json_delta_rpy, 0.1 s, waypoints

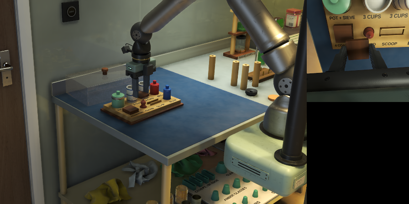R 563 140 99, 0 -1 -100, 8 -100 0, 43. Camera -627 1219 738, 66 -64 -39, -68 -73 3

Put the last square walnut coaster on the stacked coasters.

{"arm": {"position": {"x": 13.2, "y": 30.8, "z": -21.0}, "rotation": {"roll": 0.5, "pitch": -0.1, "yaw": -2.5}, "grip": 0.34}}
